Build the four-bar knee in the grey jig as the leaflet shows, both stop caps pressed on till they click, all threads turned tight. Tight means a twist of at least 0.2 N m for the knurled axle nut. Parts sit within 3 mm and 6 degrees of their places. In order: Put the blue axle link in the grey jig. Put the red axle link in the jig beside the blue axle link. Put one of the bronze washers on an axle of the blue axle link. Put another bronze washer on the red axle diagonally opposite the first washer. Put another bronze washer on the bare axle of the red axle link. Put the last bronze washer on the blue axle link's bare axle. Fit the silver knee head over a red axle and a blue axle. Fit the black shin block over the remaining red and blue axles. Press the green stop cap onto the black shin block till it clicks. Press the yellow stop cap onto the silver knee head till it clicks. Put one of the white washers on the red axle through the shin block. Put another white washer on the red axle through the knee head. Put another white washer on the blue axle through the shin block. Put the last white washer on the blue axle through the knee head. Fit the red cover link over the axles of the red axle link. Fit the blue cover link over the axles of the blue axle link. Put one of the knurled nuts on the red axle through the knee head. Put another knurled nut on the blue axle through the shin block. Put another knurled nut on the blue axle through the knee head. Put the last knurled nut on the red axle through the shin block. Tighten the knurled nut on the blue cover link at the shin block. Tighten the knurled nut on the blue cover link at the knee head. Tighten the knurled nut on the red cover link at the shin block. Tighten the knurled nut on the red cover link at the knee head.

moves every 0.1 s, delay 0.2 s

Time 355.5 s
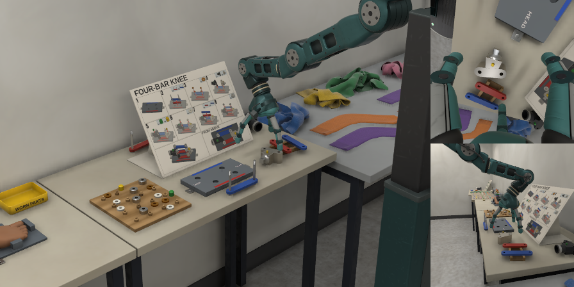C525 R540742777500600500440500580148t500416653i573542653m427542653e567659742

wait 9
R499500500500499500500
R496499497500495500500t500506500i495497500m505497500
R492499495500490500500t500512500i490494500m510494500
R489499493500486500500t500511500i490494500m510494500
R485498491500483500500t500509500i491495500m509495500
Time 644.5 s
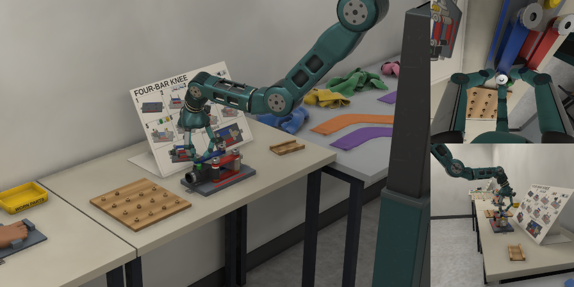C525 R487737738509599488554485417033t500475652i522513653m478512652e548675698

Rt500504500i495497500m504498500
R500500500500501500500t500504500
Rt500504500m504498500
R500500499500501500500t500503499i495497498m504498499
R500500500500503500500t500507497i490494495m509495496
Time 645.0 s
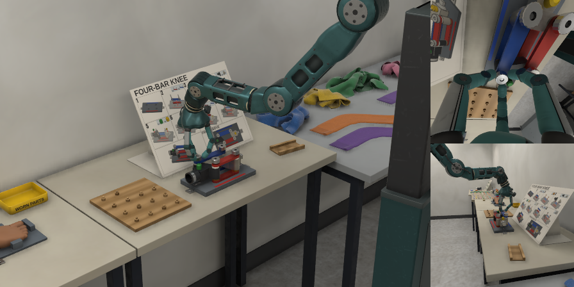C525 R486737738508599487553484417025t500479652i518510653m482511652e548674698

R500500500500509500500t500508496i488493494m511494494
R500499500500516500500i490494495m510494495
R500499500500524500500
R500499500500531500500
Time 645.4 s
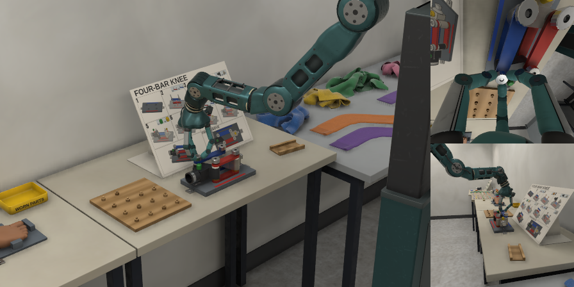C525 R487737738508599486548484413021t500480652i515509652m483510652e548674698

R501499500500536500500
R501499500500539500500
R501499500500541500500
R501500500501541500500
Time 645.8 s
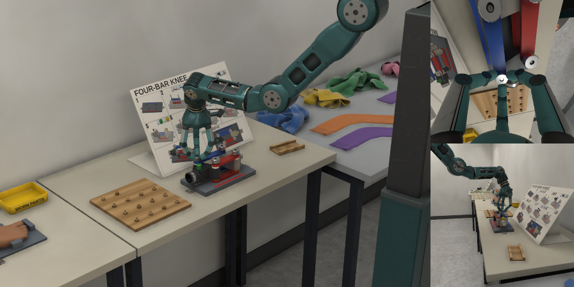C525 R487737738500599484500484401021t500480651i515509652m483510652e545672698

R501499500500541499500
R501499500500541500500
R500499500500541500500
R500499500500541500500m509494495
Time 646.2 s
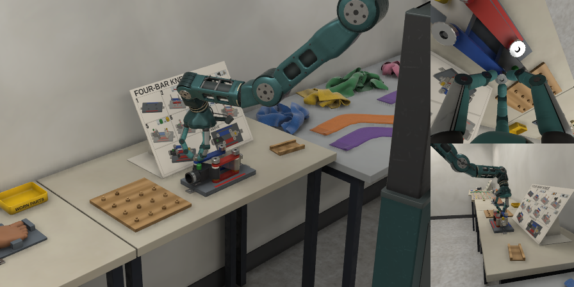C525 R487737738491599487444484419021t500480651i515509652m483510652e540668700

R501499500500541500500m509494495
R501499500500541500500t500508497i490494495m510493495
R500499499500541500500t500509496i488493494m512492494
R500499499500541500500t500511496i487492493m513491493
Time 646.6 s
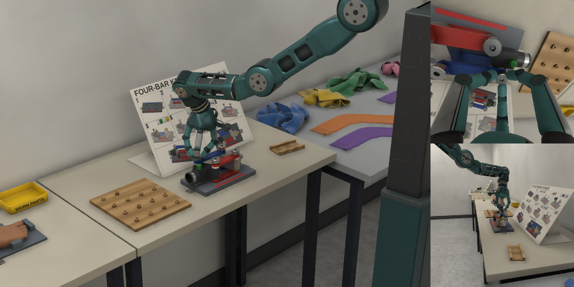C525 R487737738485599495408484465021t500481651i515509652m483510652e535662703

R500499499499541500500t500509496i489493494m511492494
R500499499499541500500t500507497i491494495m509494495
R500499500500541500500i492494496m509494496
R500499500500541500500m508494496
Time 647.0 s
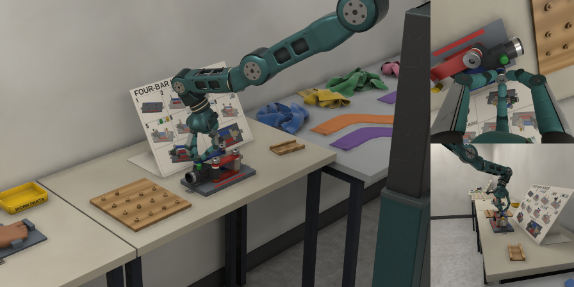C525 R487737738485599504404484524020t500481652i515509652m484509652e532655707

R500499499500542500500m508494496
R500499500500541500500m508493495
R500500500500541500500m508494495
R500500500500541500500i491494495m509493495
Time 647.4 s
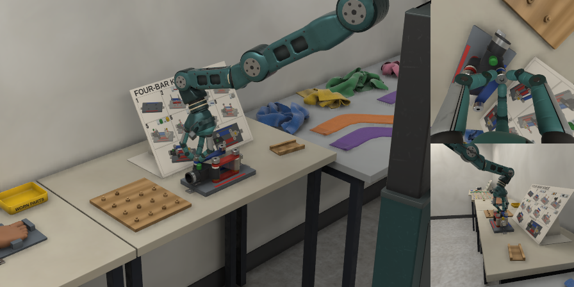C525 R486737738490599512435484574021t500481652i515509652m483510652e532654710

R500499500500541500500t500509496i490493494m510492494
R500499500500541501500t500508497i491494495m509493495
R500499500500541501500t500509496i489493494m511492494
R500499500500541500500t500511495i488492493m512491493
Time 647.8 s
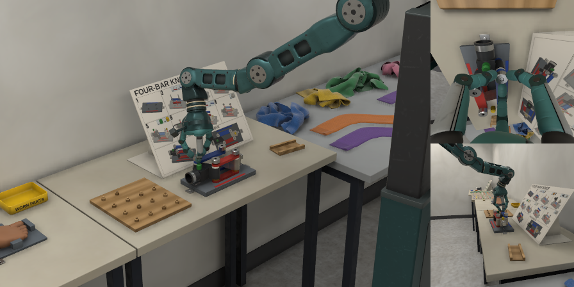C525 R486737738499599516488484598020t500481652i515509652m484509651e537659710

R500499500500541500500t500507497i492494496m508493496
R500500500500541500500i492494496m508493496
R500499500500541500500i492494496m507493496
R500499500500541500500i491494495m508493495
